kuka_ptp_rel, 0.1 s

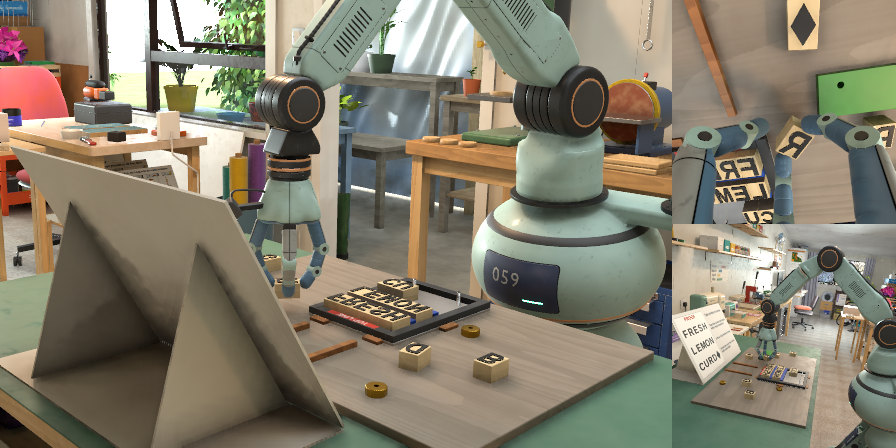R joints 11 35 98 2 40 118, 502 -106 59, 0 0 -100, -65 -76 0, 38, tips 0 -25 145, 25 13 146, -24 13 146. Torso joints 290. Base. Camera 1264 735 412, -69 -68 -23, -70 71 2

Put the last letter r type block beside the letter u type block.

PTP_REL {A1 -0.55, A2 -1.62, A3 2.05, A4 -0.07, A5 -0.50, A6 -2.09}
GRIP(22.9)
SET_index({index_x 1.0, index_y 0.9, index_z 0.4})
SET_middle({middle_x -1.3, middle_y 0.8, middle_z 1.0})
